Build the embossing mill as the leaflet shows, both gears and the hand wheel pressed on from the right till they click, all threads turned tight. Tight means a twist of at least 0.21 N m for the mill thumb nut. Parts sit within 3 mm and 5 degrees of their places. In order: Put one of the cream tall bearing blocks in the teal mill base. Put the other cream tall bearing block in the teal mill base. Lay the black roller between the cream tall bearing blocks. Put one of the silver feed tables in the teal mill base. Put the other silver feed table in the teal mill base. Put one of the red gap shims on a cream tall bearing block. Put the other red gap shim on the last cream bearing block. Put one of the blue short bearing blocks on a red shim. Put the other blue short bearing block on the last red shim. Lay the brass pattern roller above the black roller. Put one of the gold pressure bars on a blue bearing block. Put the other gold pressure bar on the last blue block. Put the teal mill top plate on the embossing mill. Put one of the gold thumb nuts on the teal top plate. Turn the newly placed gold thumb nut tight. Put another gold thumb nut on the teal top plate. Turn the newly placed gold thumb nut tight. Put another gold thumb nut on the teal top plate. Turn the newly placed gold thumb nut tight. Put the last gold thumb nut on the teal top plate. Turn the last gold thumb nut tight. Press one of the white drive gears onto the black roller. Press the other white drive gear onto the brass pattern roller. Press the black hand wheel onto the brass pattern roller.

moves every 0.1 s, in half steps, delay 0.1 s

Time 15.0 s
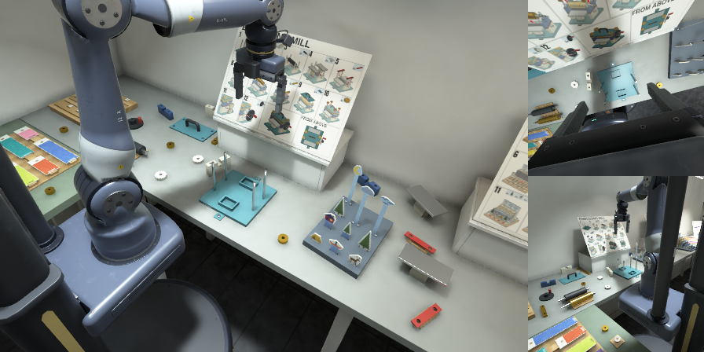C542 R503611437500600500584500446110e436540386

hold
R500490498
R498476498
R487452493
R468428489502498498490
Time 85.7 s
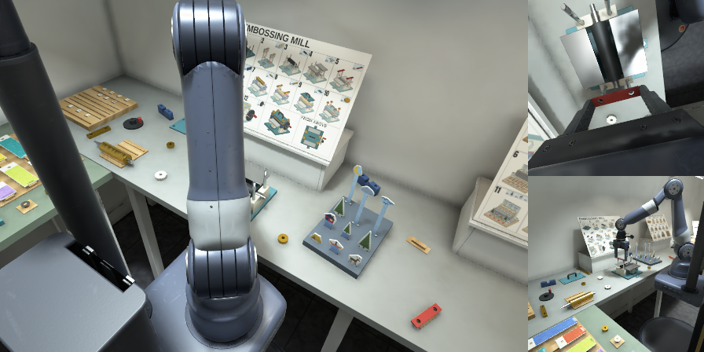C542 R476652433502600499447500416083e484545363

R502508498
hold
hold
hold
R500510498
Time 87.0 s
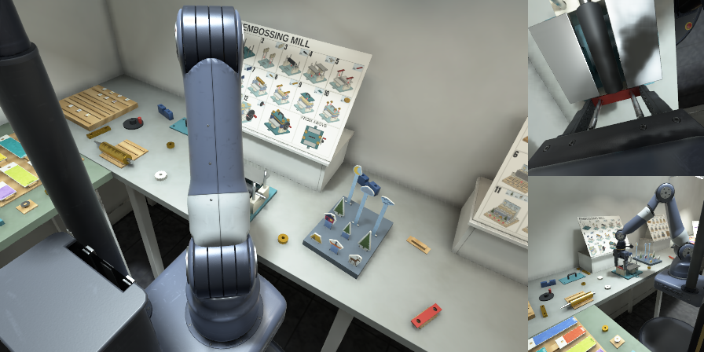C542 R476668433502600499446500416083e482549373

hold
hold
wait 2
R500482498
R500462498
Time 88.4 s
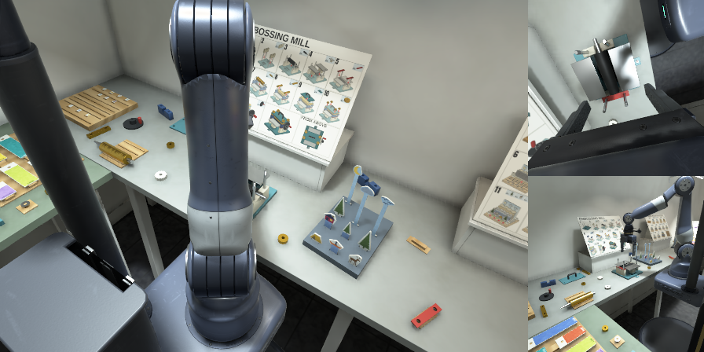C542 R486642420502600500443501418100e487540346

R589504400498510500500
R590510403498512500500
R592514405500512500500
R595514408500512498500
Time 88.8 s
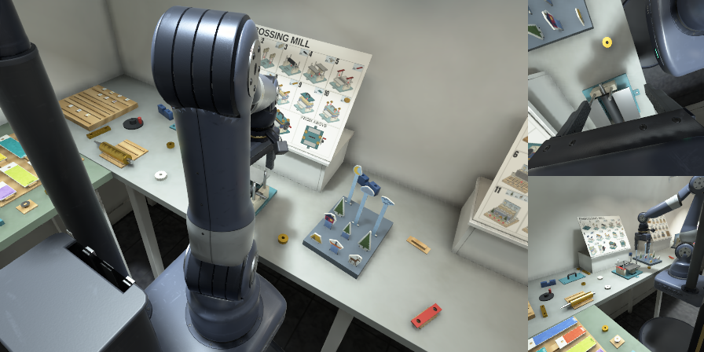C542 R505642398501600500437500423100e487539328

R600516407498512498500
R601518411498514500500
R602522415498514500500
R606522416498514498500
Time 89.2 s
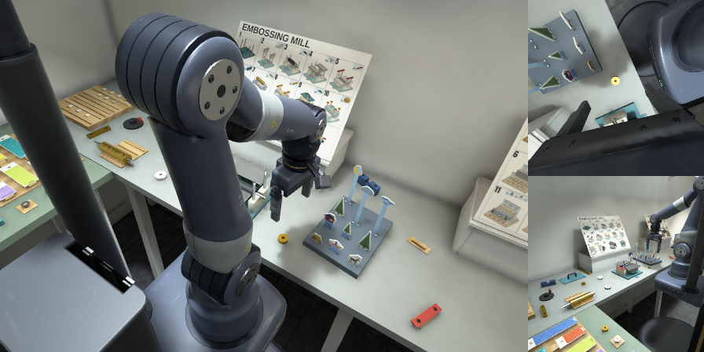C542 R526646378500600500430500429100e482539324

R607522419498512498500
R609524421498512498500
R612526424498512498500
R612528428498512498500
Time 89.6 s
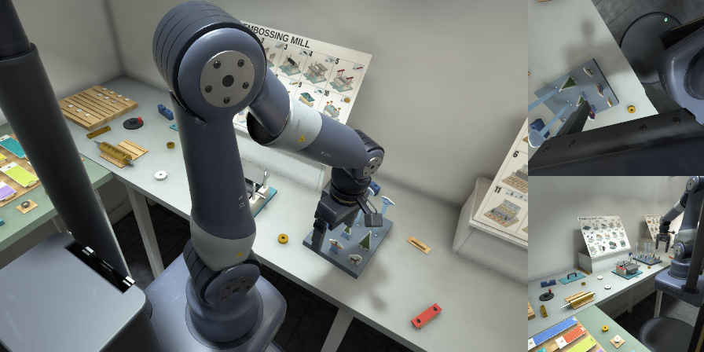C542 R549651360500600500423500436100e490539332

R613530430498512500500
R615532432498512500500
R618536435498510498500
R615540441500508498500
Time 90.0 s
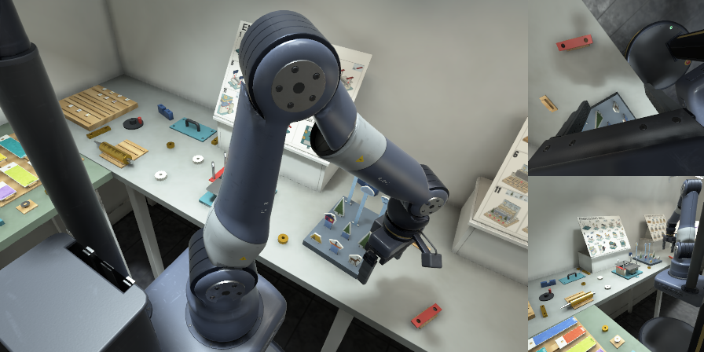C542 R574657345499600500417499444100e511542335

R607546447500508498500
R591550458498506498500
R558544476498504498500
R531536488
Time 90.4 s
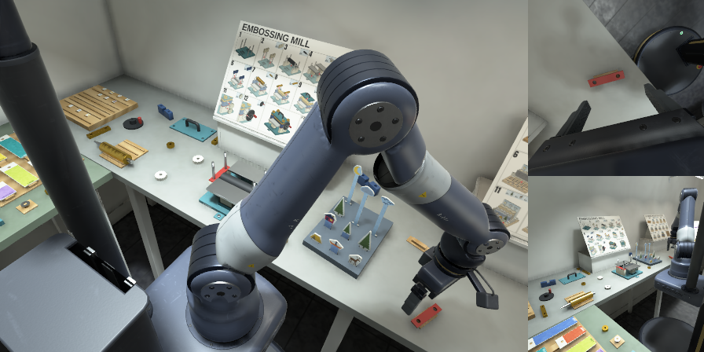C542 R596666333500600500414500449100e533550332

R513520497
hold
hold
hold
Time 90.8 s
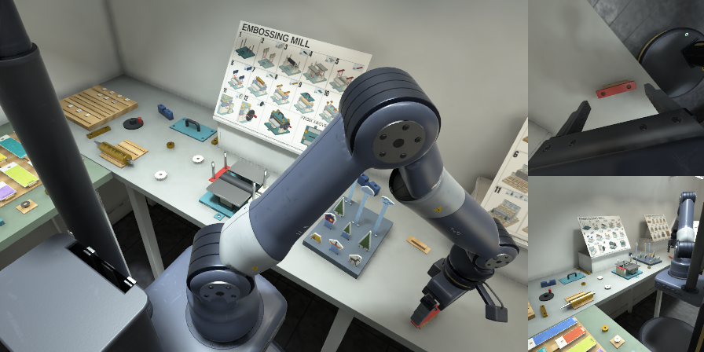C542 R600671332500600500414500449100e538554331

hold
hold
R498500502
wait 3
R500506500
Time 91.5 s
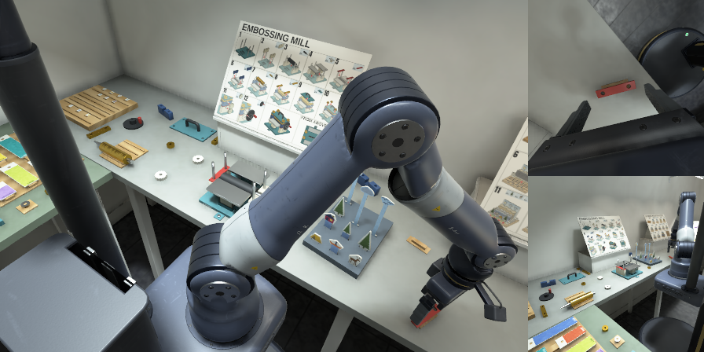C542 R600671332500600500414500449100e538554331

R500516500
R498528502
R498536502500502502500
R500530500
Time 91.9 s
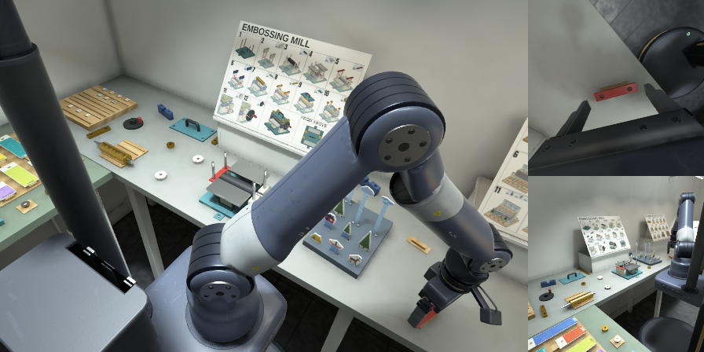C542 R600676332500600500414500449100e540555331

R500520500
R500508500
hold
hold
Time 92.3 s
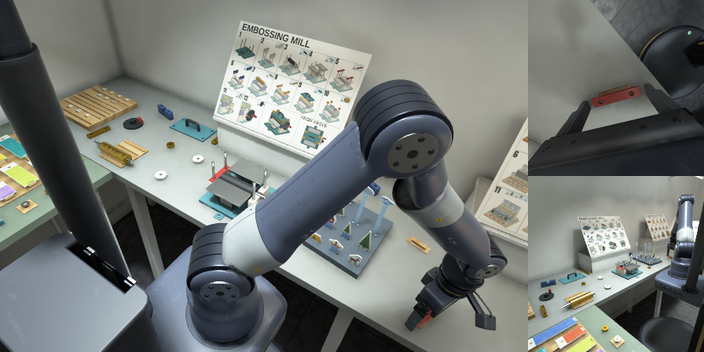C542 R600680332500600500413500450100e544557332

R498500500500500500473
hold
hold
hold
hold
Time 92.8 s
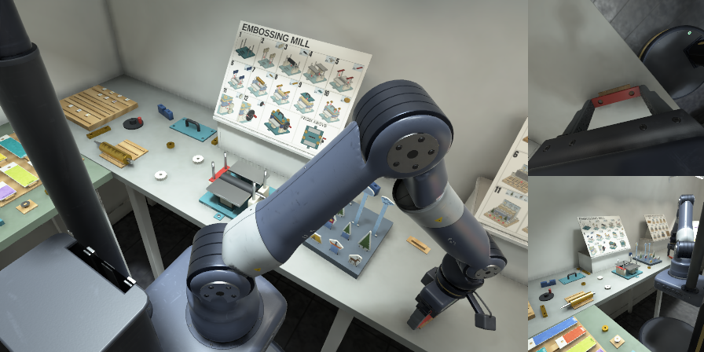C542 R600680332499600500413500450084e544557332

hold
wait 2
R498484500
R493466503500498500500
R476446509500496498500
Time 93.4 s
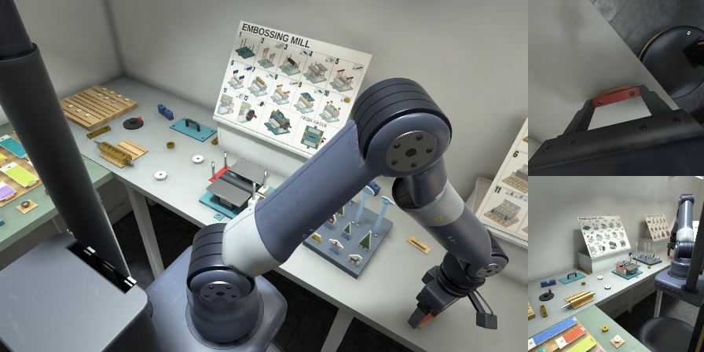C542 R600678332500600500414500450083e543557332

R451432518500494500500
R423430533500492500500
R405438543500490500500
R397448552500488500500
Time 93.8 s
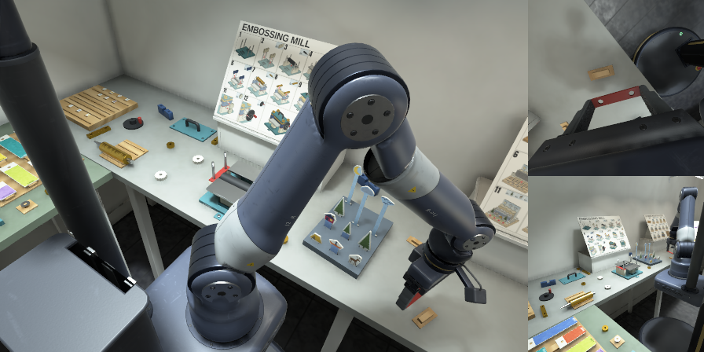C542 R587664338501600500416500445083e528548333

R394456557500488502500
R397462562502486502500
R398464566502484502500
R399468572502484502500
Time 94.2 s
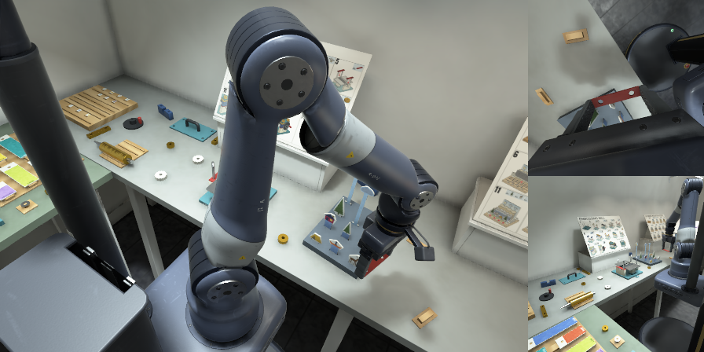C542 R564654350501600500422500437083e505540335

R402472575502486502500
R403474580502486502500
R406474584502484502500
R410476587502484502500
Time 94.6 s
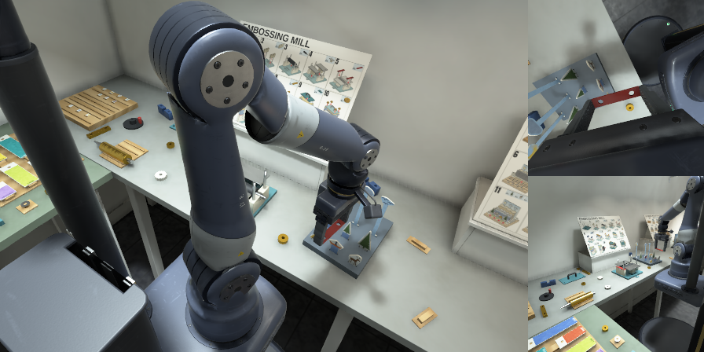C542 R543648367501600499430500429083e487539330

R411478591502484502500
R417482593502486500500
R420486597502486502500
R423490600502488502500
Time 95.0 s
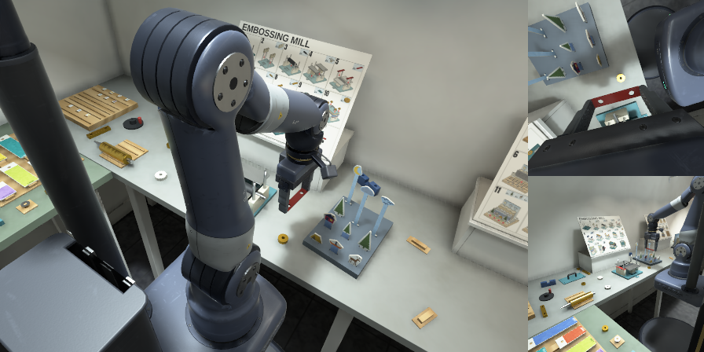C542 R524643387502600500438501421083e485539326

R427494603502490502500
R436506597502490502500
R447516585502492502500
R467524556
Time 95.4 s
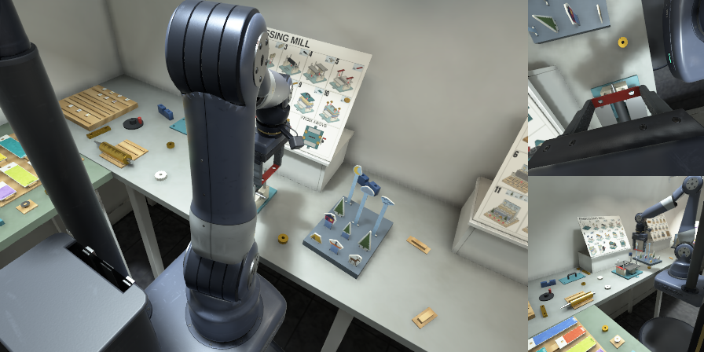C542 R509643408501600500445500416083e490539337

R485526530502498500500
R496516511
hold
hold
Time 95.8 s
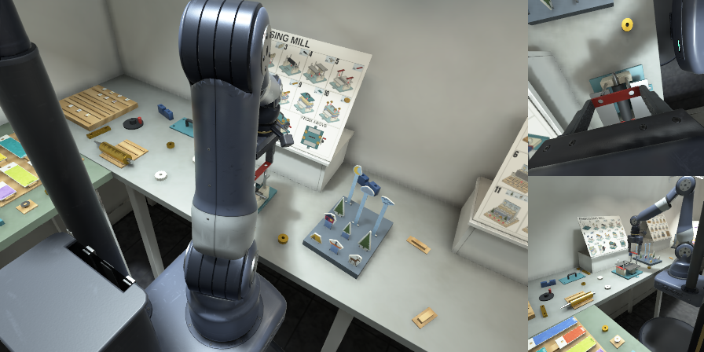C542 R505648414501600500446501416083e491540345

hold
hold
R502500498
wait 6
R500506500
R500514500498500502500
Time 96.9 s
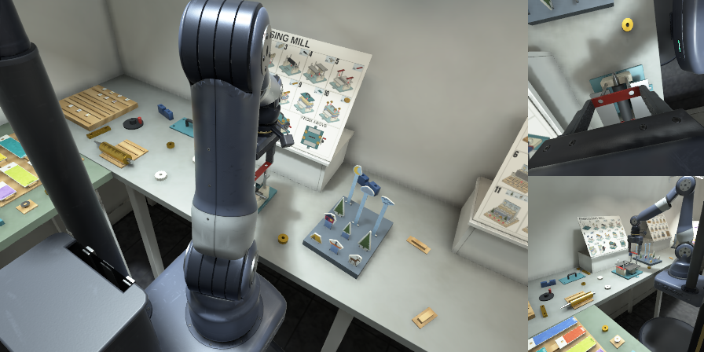C542 R506648414501600500446501416083e491540345

R500518500
R500518500
R500518498
R500514498
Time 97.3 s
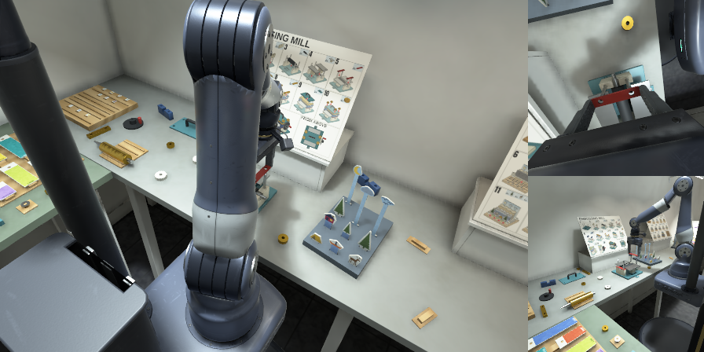C542 R505651414500600499446499416083e492540349

R502508498
hold
hold
R500500500
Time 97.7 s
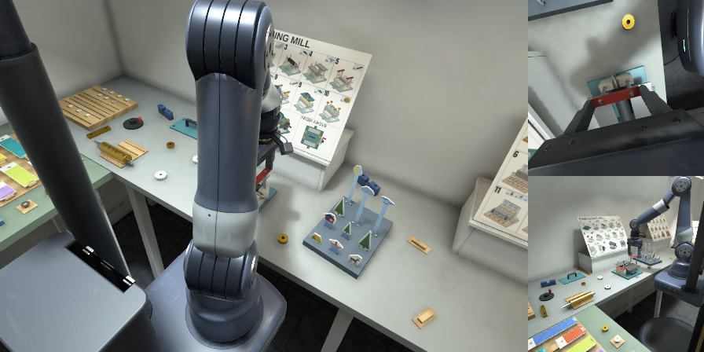C542 R506653414500600499446499416083e492541350

R500502500
R500512498
R500526498
R500546500500502498500
R500562500
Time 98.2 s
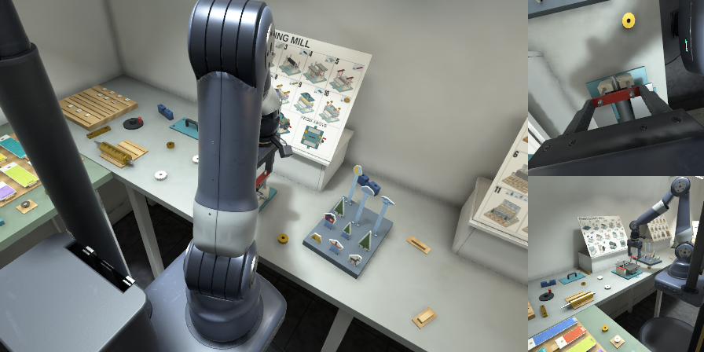C542 R505657414500600499446499416083e492541352

R500552498
R500534498
R500516498
R500504500500500500510
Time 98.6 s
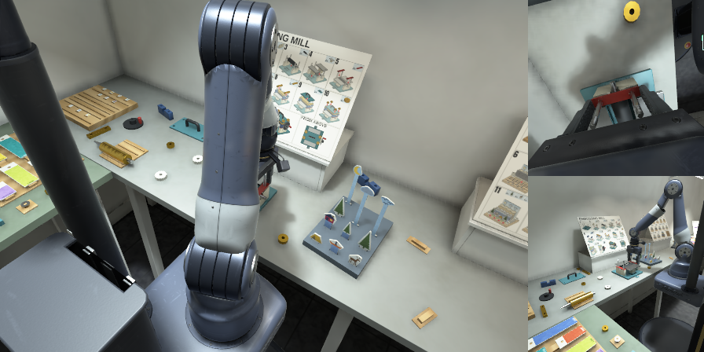C542 R505668414501600499446500416083e494544361

hold
hold
hold
hold
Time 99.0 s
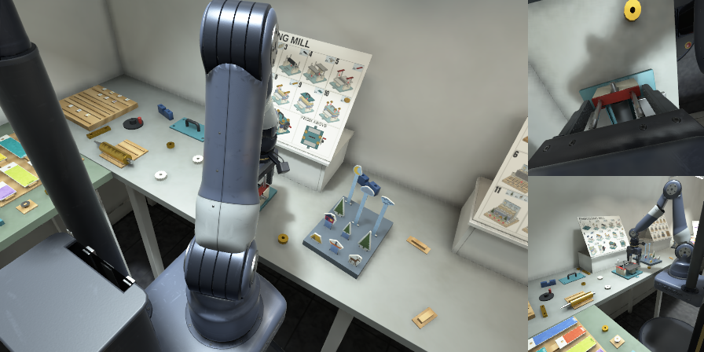C542 R505668414501600499446500416093e494544361

hold
R500484498
R500466498
R500436498502500500500
R501412496
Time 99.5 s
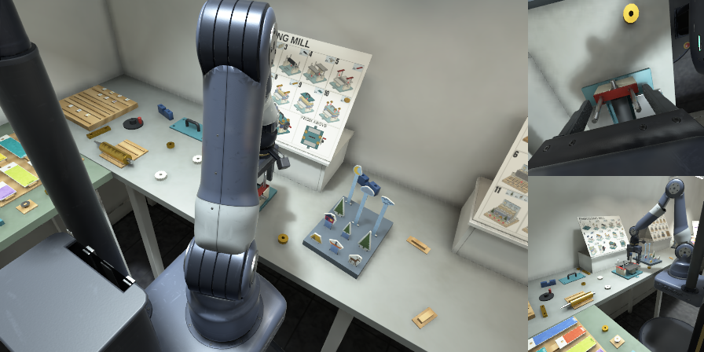C542 R505663414501600499446500416093e494543358

R499404484500494500500
R499408465500488500507
R508422432500482500500
R522440405500478500500
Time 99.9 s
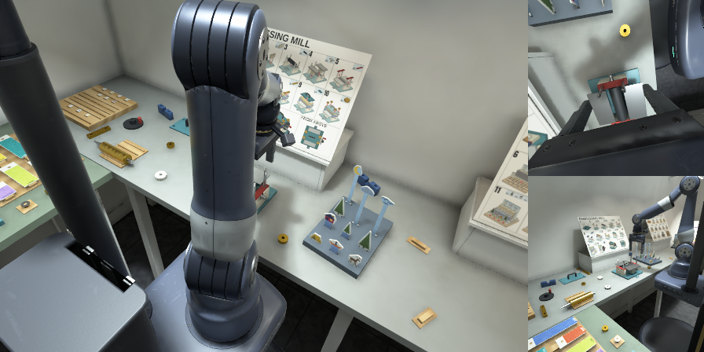C542 R505643408501600501451501413099e490539341

R548458408498474500500
R577470428498470500500
R603482469498466502500
R618490505498464500500
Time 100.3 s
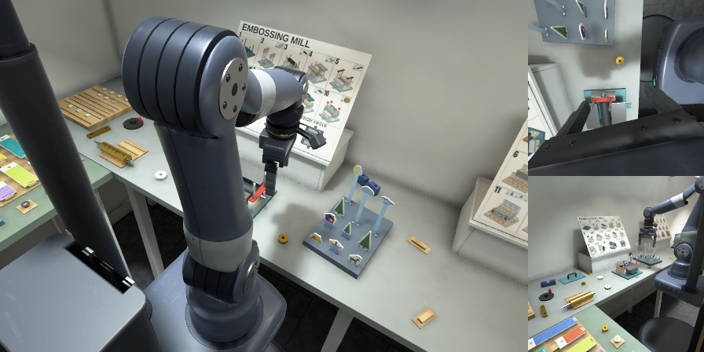C542 R518634391500600501470501405100e484539322

R624498535498462500500
R622502551500460500500
R616504560500460498500
R614506567500460498500
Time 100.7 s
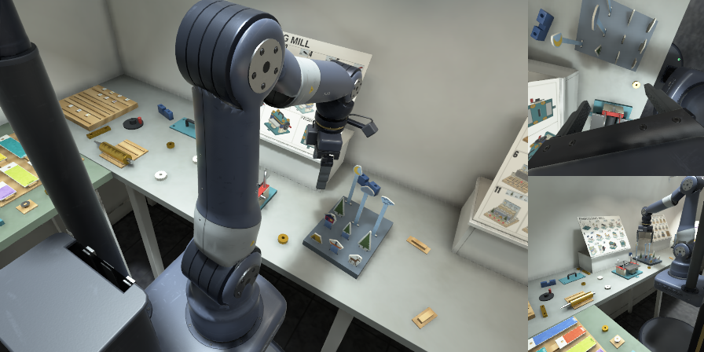C542 R544633399499600500499500400100e493539337

R609508572500460498500
R606510578500460498500
R604512579500464498500
R603516581500466498500
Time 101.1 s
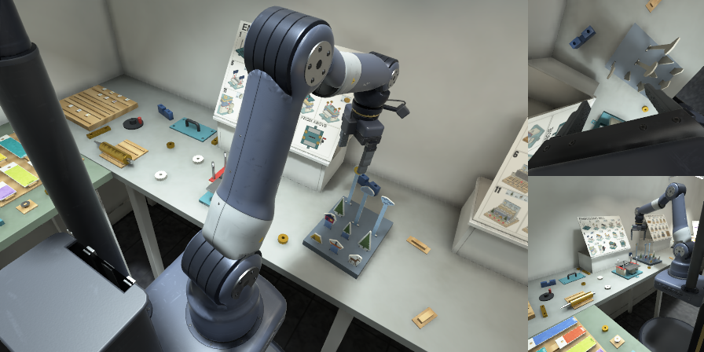C542 R567634416499600500529500404100e510545355

R597522580500470498500
R590526578502474500500
R572534564502480500500
R553544548500486498500
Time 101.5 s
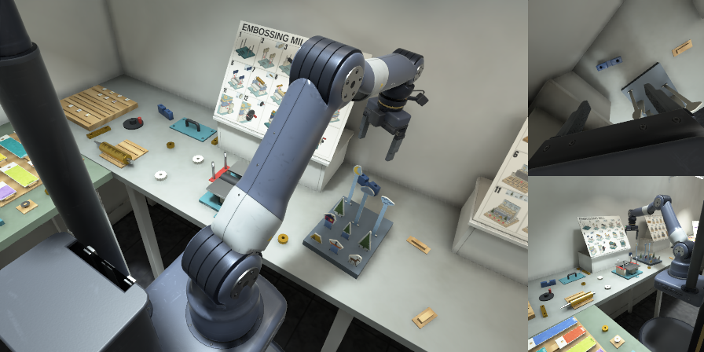C542 R587639433499600500548501412100e528559372

R529564525
R509584508
R500596500
R500596500
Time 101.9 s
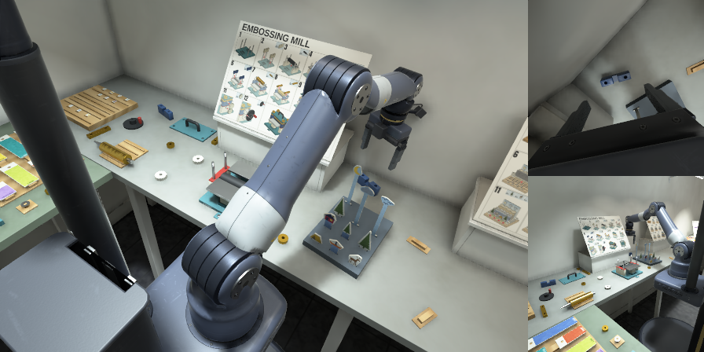C542 R592655438499600500552500415100e536569379

R500574498
R498542498
R498516498
hold
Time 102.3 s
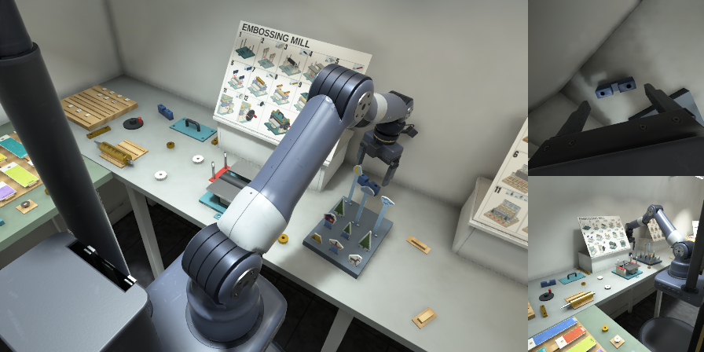C542 R592669438499600500552500415100e538574382

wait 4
R498498498
hold
hold
hold
R498508500
R500518500
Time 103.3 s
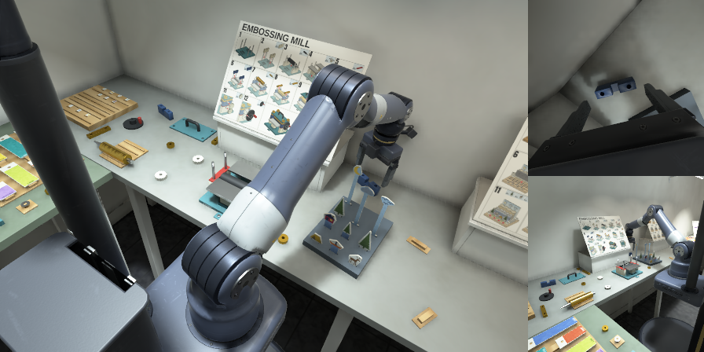C542 R592669438500600500552500415100e538574382

R500530500500498500500
R500536500
R500532500
R500522498
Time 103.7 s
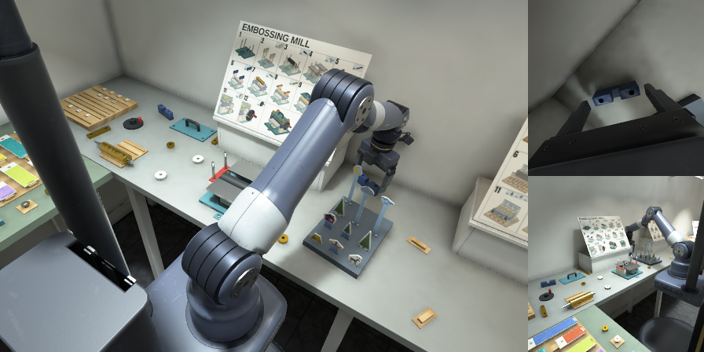C542 R592676438499600500553500415100e540577384

R500510498
hold
hold
R498498498500500500473
hold
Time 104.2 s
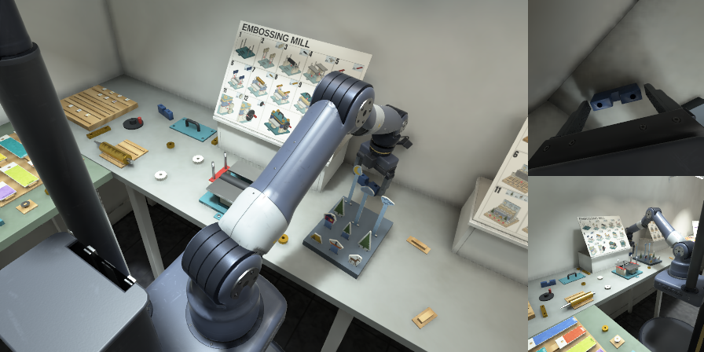C542 R592678438500600500553500415100e541578385

hold
hold
hold
hold
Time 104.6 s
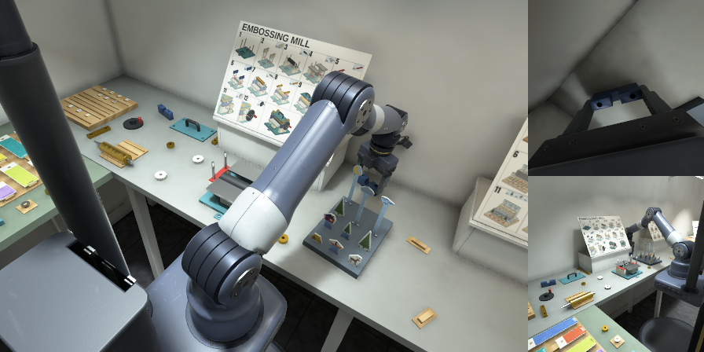C542 R592678438500600500553500415083e540578385

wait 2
R500482500
R500462498
R499430496500504498500
R496402489500510500500
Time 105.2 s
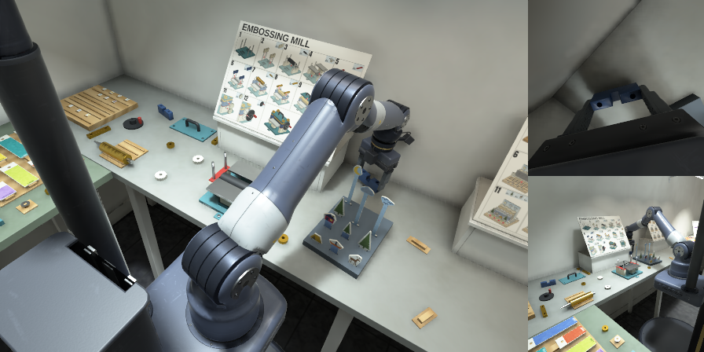C542 R592673438500600500552500415083e540577384

R488386469500522500500
R481386445500534500500
R474398423500542500500
R471410408500548502500
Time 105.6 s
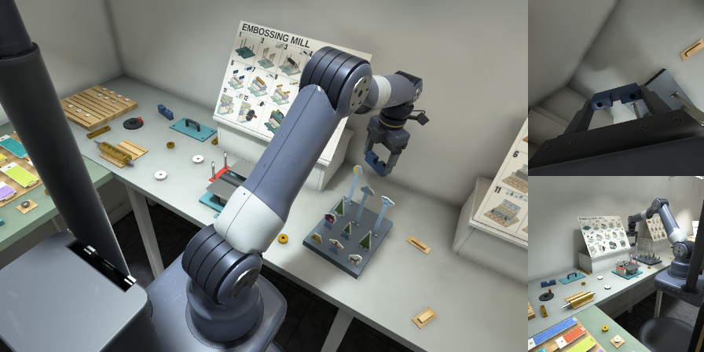C542 R590649429501600500534500406083e533564375

R467426397500552502500
R463440388500556500500
R460452379498558500500
R459466375498556502500
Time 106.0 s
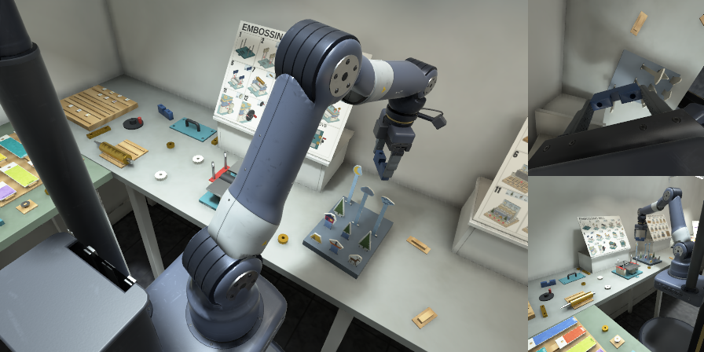C542 R582634407501600501495501400083e521549358

R460484373500552502500
R459500375500548500500
R465520388498540500500
R471538406498532500500
